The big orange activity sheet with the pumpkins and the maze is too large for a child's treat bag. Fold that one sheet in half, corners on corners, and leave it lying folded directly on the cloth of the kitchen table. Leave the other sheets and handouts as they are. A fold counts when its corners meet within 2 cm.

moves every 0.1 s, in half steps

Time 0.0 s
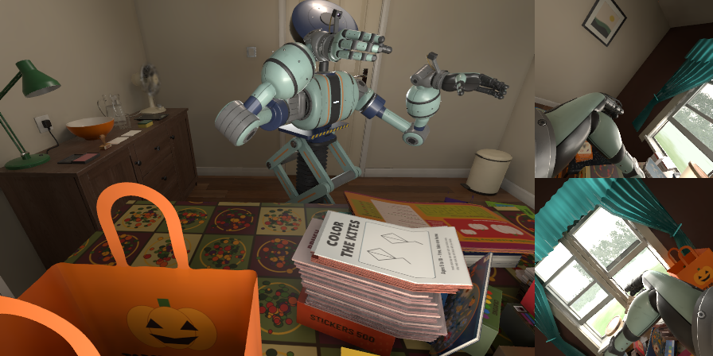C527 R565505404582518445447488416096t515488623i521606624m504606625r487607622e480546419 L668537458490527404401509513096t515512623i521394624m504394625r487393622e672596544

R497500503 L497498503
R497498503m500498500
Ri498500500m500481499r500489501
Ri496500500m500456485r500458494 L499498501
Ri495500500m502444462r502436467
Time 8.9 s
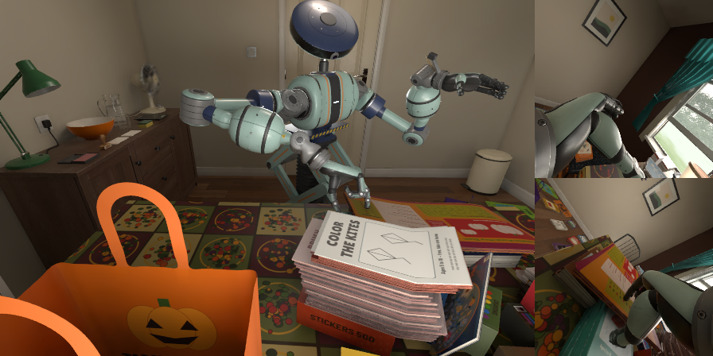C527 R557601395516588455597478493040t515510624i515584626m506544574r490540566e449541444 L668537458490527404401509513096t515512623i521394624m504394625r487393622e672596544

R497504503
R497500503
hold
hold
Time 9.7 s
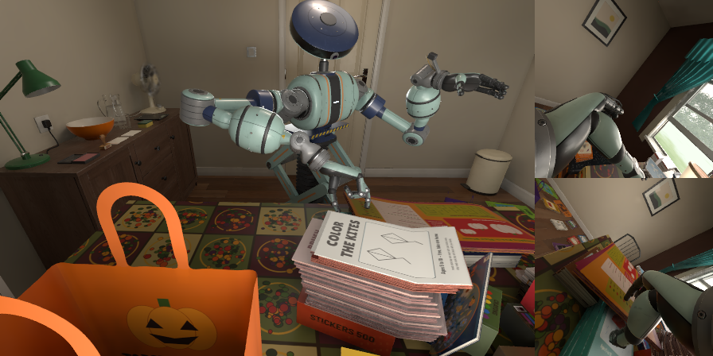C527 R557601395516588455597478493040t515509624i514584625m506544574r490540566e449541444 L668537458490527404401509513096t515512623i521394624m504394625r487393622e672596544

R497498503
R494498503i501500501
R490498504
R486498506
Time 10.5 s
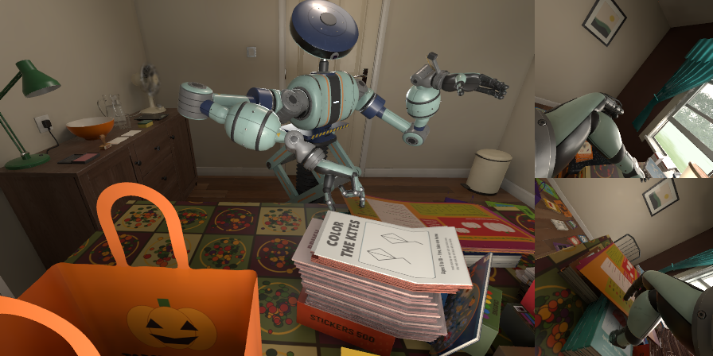C527 R553600396516588455597478493040t515509624i515585625m506544574r490540566e447536448 L668537458490527404401509513096t515512623i521394624m504394625r487393622e672596544

hold
R496500504
hold
Ri500498500
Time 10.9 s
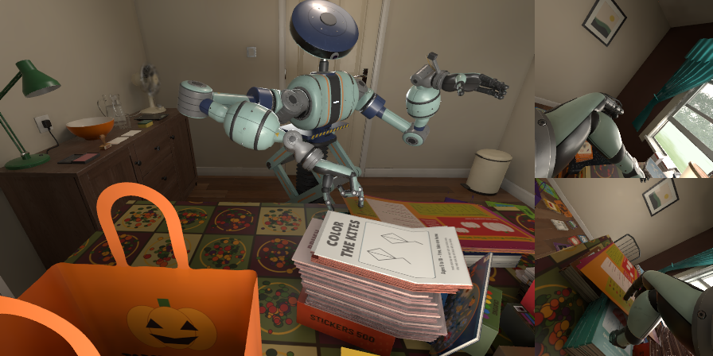C527 R552600396516588455597478493040t515509624i515585625m506544574r490540566e447536448 L668537458490527404401509513096t515512623i521394624m504394625r487393622e672596544

hold
hold
hold
Ri500498500
R499502504
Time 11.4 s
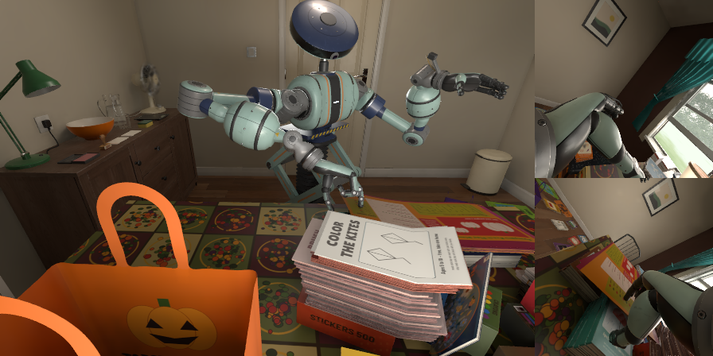C527 R552600396516588455597478493040t515509624i515585625m506544574r490540566e447536448 L668537458490527404401509513096t515512623i521394624m504394625r487393622e672596544

hold
hold
Ri501498500
R496500502500500497500t500502500i501497500
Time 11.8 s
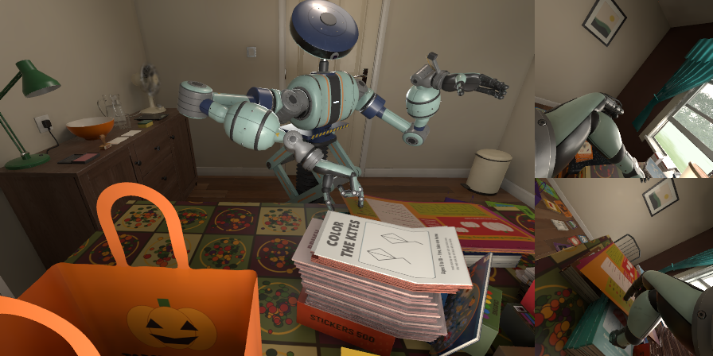C527 R553600396517588456597478493040t515509624i515584625m506544574r490540566e447536448 L668537458490527404401509513096t515512623i521394624m504394625r487393622e672596544

R493498502498498490500t500506500i500493500m500500499r500500499
R493496502497496483500t500503500i500497500m500500501r500500501
R493496504495492476500t500501500m500500501r500500501 L497498503
R494496503497492472500t501509499i501491499m500500499r500500499
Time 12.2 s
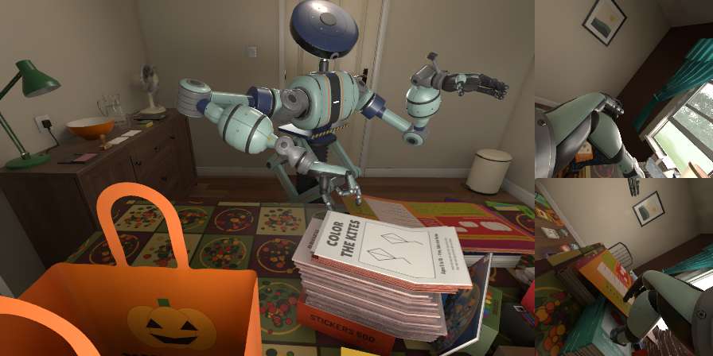C527 R552599396531584455593464497034t515513624i515580625m506543575r490540567e445535451 L668537458490527404401509513096t515512623i521394624m504394625r487393622e672596544

R500500503497496475500t500500501i500498500m500500499r500500499
R503502503497496477500t500502500i500497500
R506502503498496479500t499502500i499498500m500500501r500500501
R506504503497498480500i500496500
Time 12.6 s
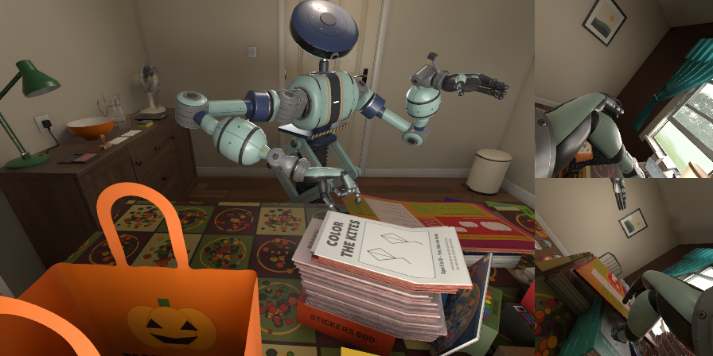C527 R553599396546577455586449500027t515517624i515575625m506543574r490540566e441544454 L668537458490527404401509513096t515512623i521394624m504394625r487393622e672596544

R507504501497496480500t500505500
R507502501498496479500t501506500i501495500m500500499r500500499
R508502500498498482500t500500501i500499500m500501500r500500499
R511496500498498484500t500501500m500500501r500500499
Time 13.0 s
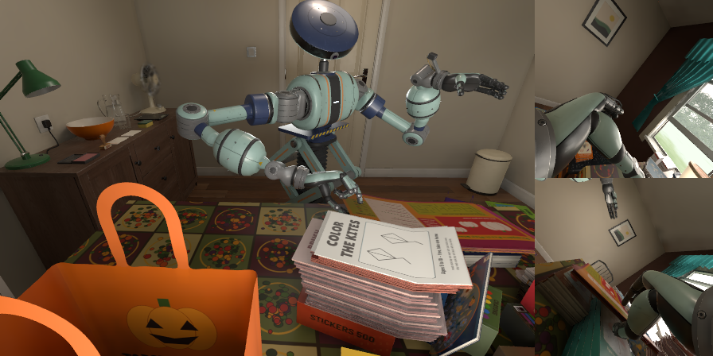C527 R556600396557568455578437503022t515521625i516571625m506544574r490540565e441553454 L668537458490527404401509513096t515512623i521394624m504394625r487393622e672596544

R509488503m500500501r500500501
R504482504500500497500r500500501
R502480504
R499480504
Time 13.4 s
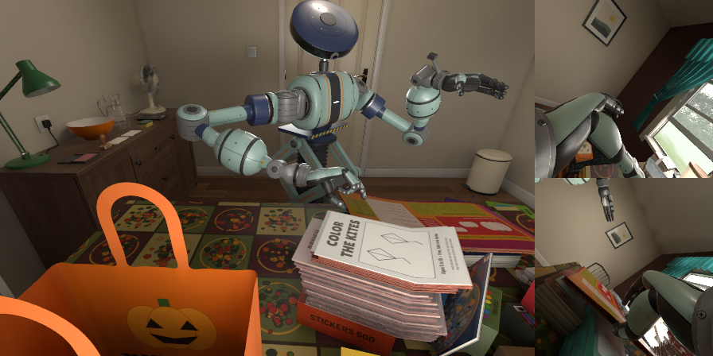C527 R558597396559567455576435504021t515522624i515572625m506544575r490540566e441554454 L668537458490527404401509513096t515512623i521394624m504394625r487393622e672596544

R499480504
R500482503
R500482503
R499482504
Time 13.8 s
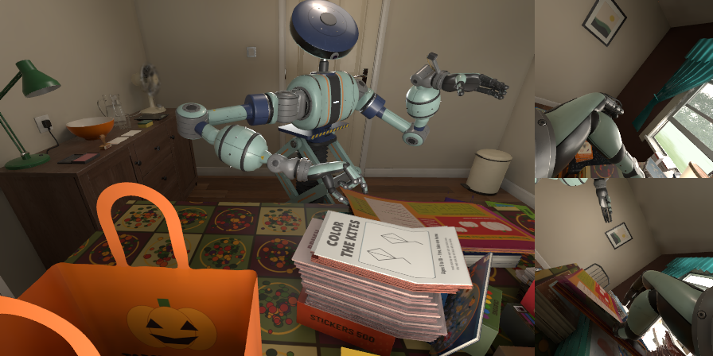C527 R559593397559567455576435504021t515522624i515572625m506544575r490540566e441553455 L668537458490527404401509513096t515512623i521394624m504394625r487393622e672596544

R499484504
R499490504
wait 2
R497498500
hold
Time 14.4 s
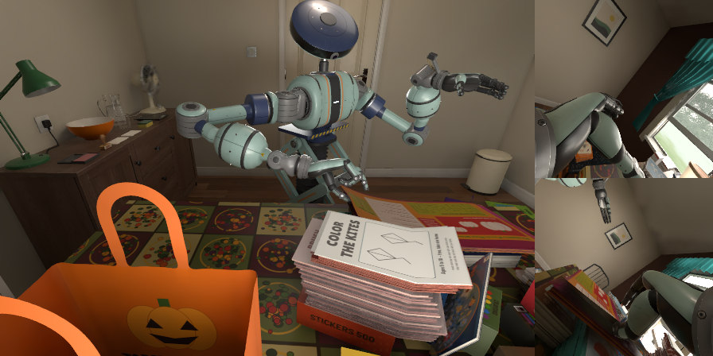C527 R559591397559567455576435503021t515522624i515572625m506544575r490540566e440552455 L668537458490527404401509513096t515512623i521394624m504394625r487393622e672596544

hold
hold
hold
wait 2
R499498501500498492500t500501500
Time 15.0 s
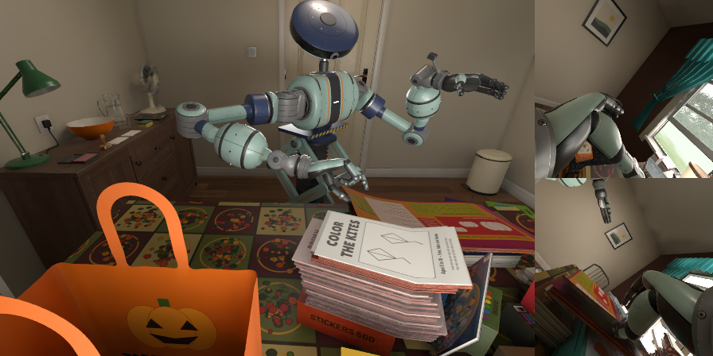C527 R559591397560566455575435504021t515522624i515572625m506544575r490540566e440552455 L668537458490527404401509513096t515512623i521394624m504394625r487393622e672596544

R501500501498496484500t500503500i500497500e515522476 Le497504500
R501502499497494480500t500504500i500496500
R500504497497494477500t500504500
R499506499498496476500t500504500i500496500
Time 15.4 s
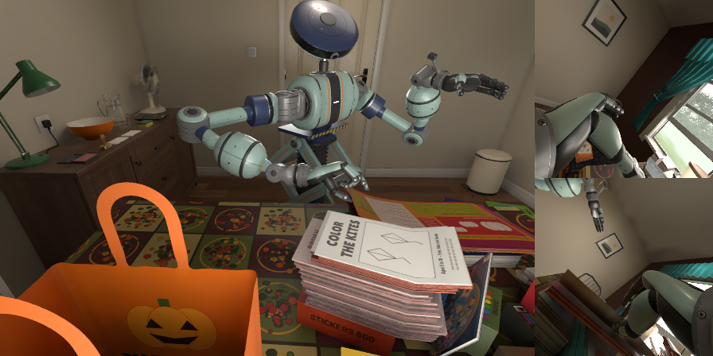C527 R560592397571555457564424508016t515526624i516569625m506543575r490540566e441556454 L668537458490527404401509513096t515512623i521394624m504394625r487393622e672596544

R499508499498498479500t500504500i500496500
R499508499498498482500t500504500
R497506500497498483500t500504500i500496500
R497506500498498487500t500504500i500496500
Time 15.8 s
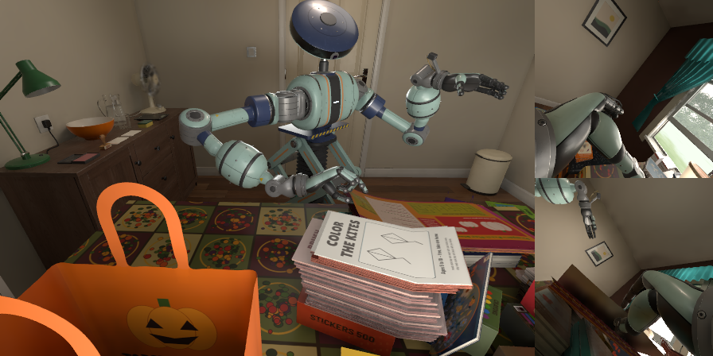C527 R561593396578545457554416510010t515530624i516565625m506543575r490540566e443557450 L668537458490527404401509513096t515512623i521394624m504394625r487393622e672596544

R494506500t500504500i500496500
R496504502t500504500i500496500
R496502502t499504500i500496500
R494502500t499504500i500496500
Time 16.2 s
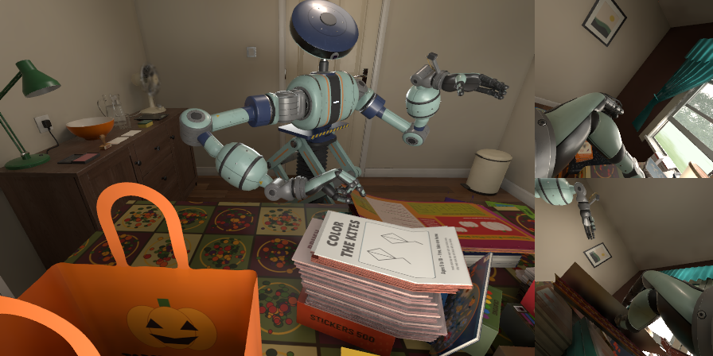C527 R560595396579543458552415510002t515535624i516560625m506543575r490540566e444557449 L668537458490527404401509513096t515512623i521394624m504394625r487393622e672596544

R494502500t499504500i500495500
R496502502t500504500i500495500
Rt500504500i500495500
Rt501505500i501495500
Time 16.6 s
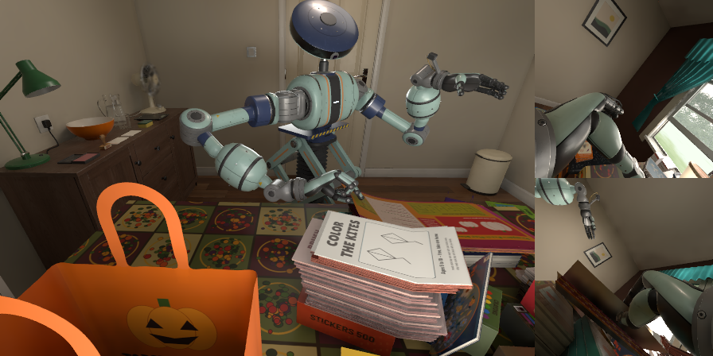C527 R560595396579544458552415510000t515540625i516554626m506543575r490540566e444557449 L668537458490527404401509513096t515512623i521394624m504394625r487393622e672596544

Rt500505500i501495499
R496494502506502500500t500506500i501494499
R494492500513506501500t500507499i501493498
R492490500521510504500t501505498i501495498
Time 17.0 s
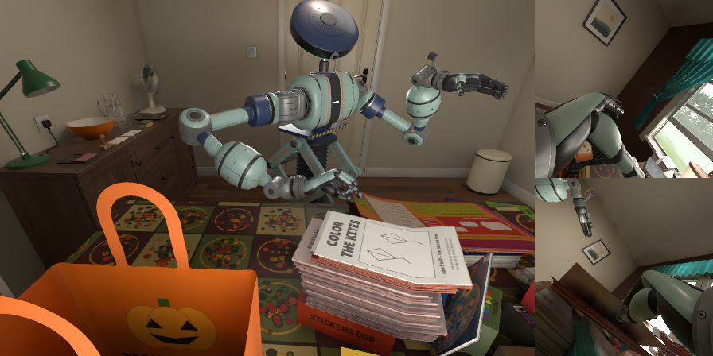C527 R559595396578547458553415503000t515541626i516555626m506543575r490540566e443557450 L668537458490527404401509513096t515512623i521394624m504394625r487393622e672596544

R489488500527514504500t501509496i502489496m500500498r500500498e496506507
R487486499530514504500t501514495i502485495m500500497r500500497e495508509
R487484499530514506500t501515495i502484495m500500497e495508509
R490480499526512508500m500500497r500500497e499512504
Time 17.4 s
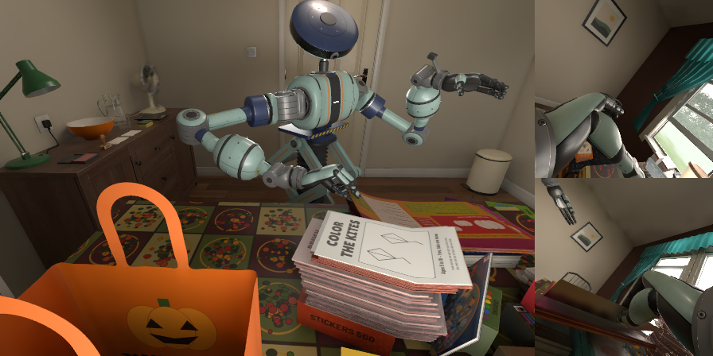C527 R557592395571559462556420478000t515539626i516553626m506544572r490540563e440558457 L668537458490527404401509513096t515512623i521394624m504394625r487393622e672596544

R490476499519510510500m500500497r500500497e501508499
R489476500514508508500m500500497e503490491
R490474502509504508500m500500497r500500497
R493474502504500510500m500500497
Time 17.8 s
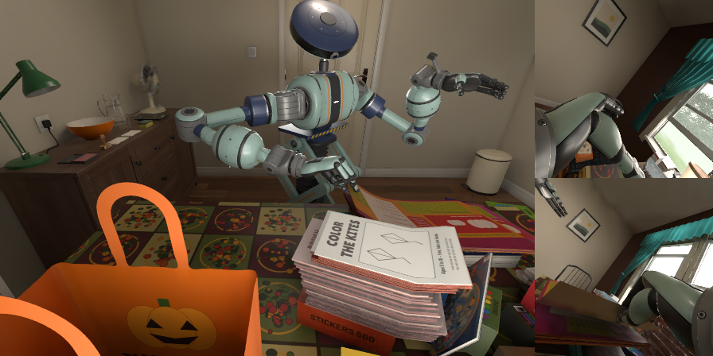C527 R556588395565567464559426469000t515539626i516553626m506544568r490540560e438557460 L668537458490527404401509513096t515512623i521394624m504394625r487393622e672596544

R494474503503500511500m500500497r500501497
R494474503502500513500m500500497r500501497
R493474502502500513500m500500497
R493472502502500510500m500501498r500501498
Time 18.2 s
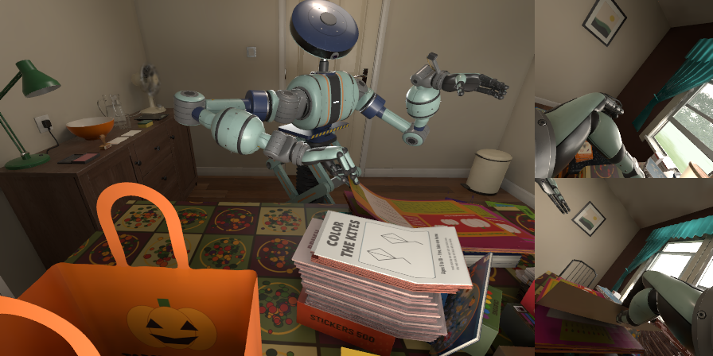C527 R555581395558574465566433467000t515539626i516553626m506544564r490541557e439544459 L668537458490527404401509513096t515512623i521394624m504394625r487393622e672596544

R493472502502500510500m500501498
R492470503502500513500r500502499
R494472503502498513500
R496482504
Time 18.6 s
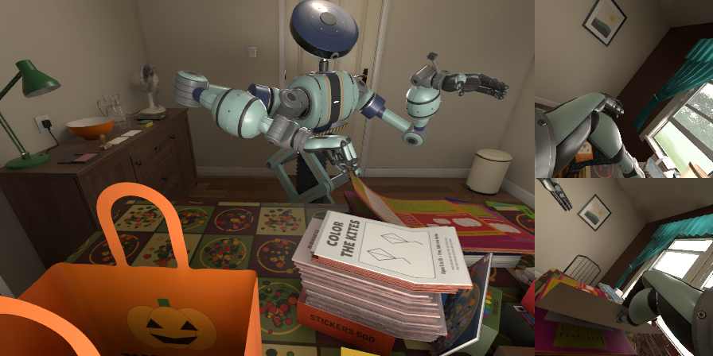C527 R555576395552579467572439467000t515539626i516553626m506545563r490543555e441530459 L668537458490527404401509513096t515512623i521394624m504394625r487393622e672596544

hold
R493498502500500500500
hold
hold
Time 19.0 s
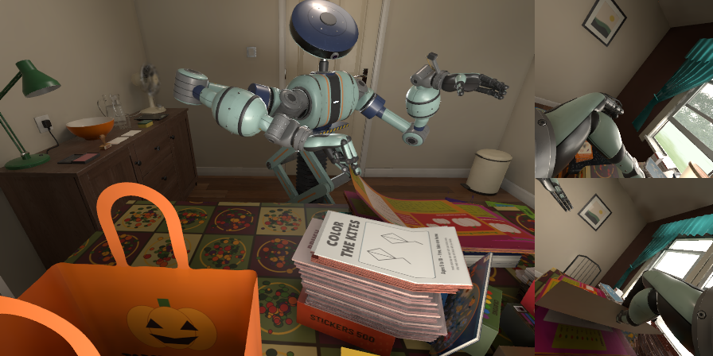C527 R554575396552579467572439467000t515539626i516553626m506545563r490543555e442528460 L668537458490527404401509513096t515512623i521394624m504394625r487393622e672596544

hold
hold
hold
R486494503
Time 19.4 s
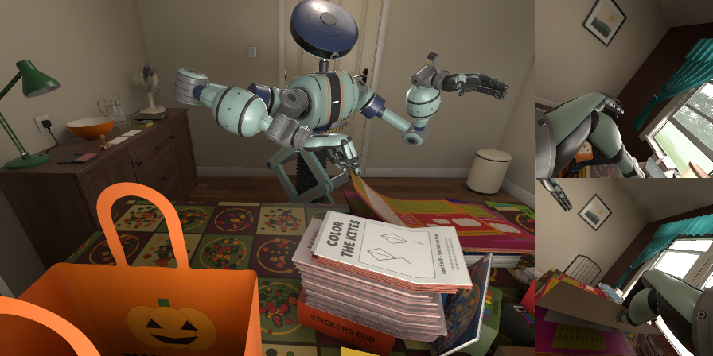C527 R554575396552579467572439467000t515539626i516553626m506545563r490543555e442528460 L668537458490527404401509513096t515512623i521394624m504394625r487393622e672596544

R476486505500500503500
R461474509500500506500
R447464512500500508500
R432454513502500510500e487494540
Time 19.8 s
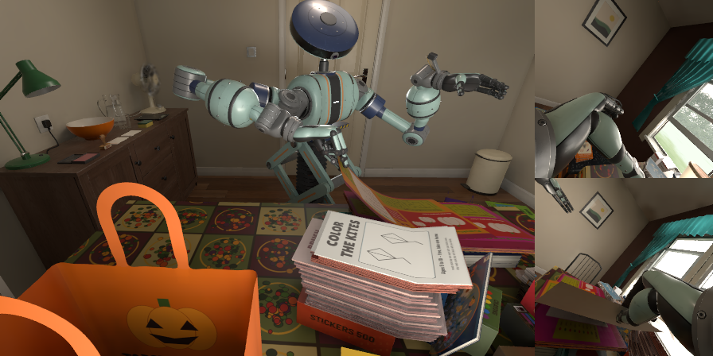C527 R546569397548581467575443466000t515539626i516553626m506545563r490543555e439526468 L668537458490527404401509513096t515512623i521394624m504394625r487393622e672596544

R424446513502500510500
R418444513502500513500
R417444514502500513500
R420442514502500513500e493508527
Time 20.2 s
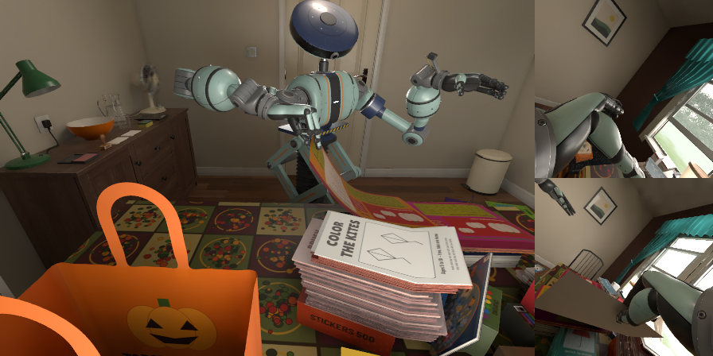C527 R528557400540586468579450465000t515540626i516553626m506545563r490543555e433529483 L668537458490527404401509513096t515512623i521394624m504394625r487393622e672596544

R418444513502500513500
R417450509503498511500e496512504
R414456506503498511500e496516496
R411466500500498511500
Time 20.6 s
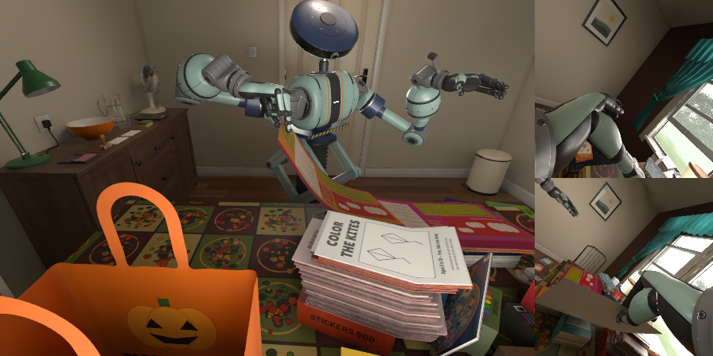C527 R510547401533589469583457465000t515540626i516553626m506545563r490543555e431535491 L668537458490527404401509513096t515512623i521394624m504394625r487393622e672596544

R408480492502496510500
R405490486502496510500
R403498482502496510500
R402500481500496508500
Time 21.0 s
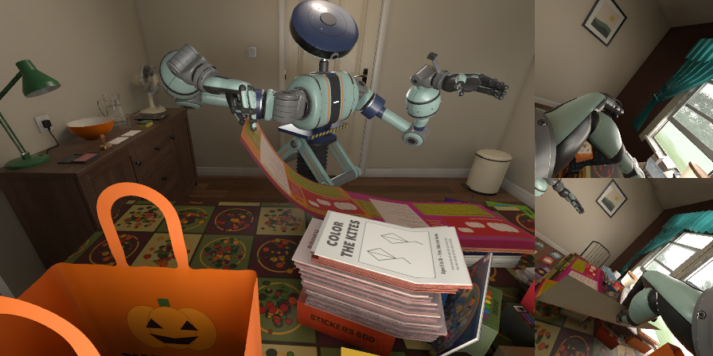C527 R489545398528592471587463467000t515540626i516553626m506545563r490543555e430539492 L668537458490527404401509513096t515512623i521394624m504394625r487393622e672596544

R405500481500494508500e505492463
R406504482502494510500
R406506482500496511500
R406510488500496514500
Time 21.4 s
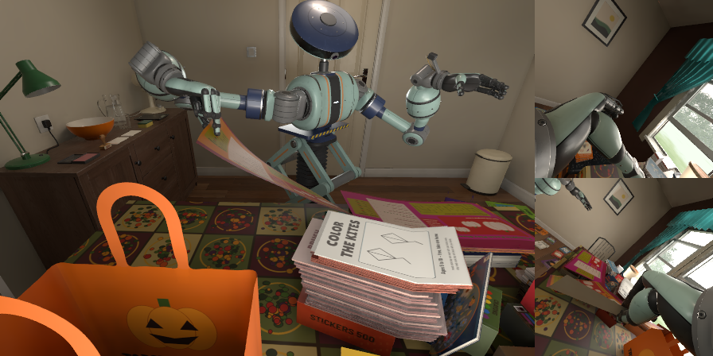C527 R468547394523593473591469471000t515540626i516553626m506545563r490543555e431539488 L668537458490527404401509513096t515512623i521394624m504394625r487393622e672596544

R409514493502496516500
R412516496500494517500
R416518497500494520500e509482464
R421520499500496523500e509478467
